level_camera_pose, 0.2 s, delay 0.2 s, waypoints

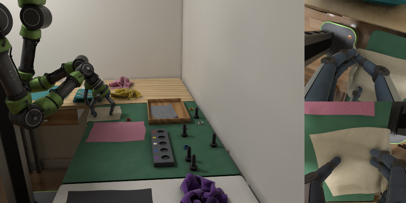R -267 490 1242, 0 100 0, -99 0 -13, 62, tips 0 -40 146, 12 39 147, -12 39 146. L -353 479 1355, -18 98 -2, 96 18 22, 0, tips 0 5 147, 12 -5 147, -12 -5 148. Base. Camera 509, -1 33 94, 100 2 0
R433623560500600500401500487062t500500500i500500500m500500500 L412620589482598498596518522000t500500500i500500500m500500500 B500500500

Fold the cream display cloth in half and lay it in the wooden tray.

R433624560500600500401500487062i500500499 L412620589481598498596519522000t500507498i500491499m500493499
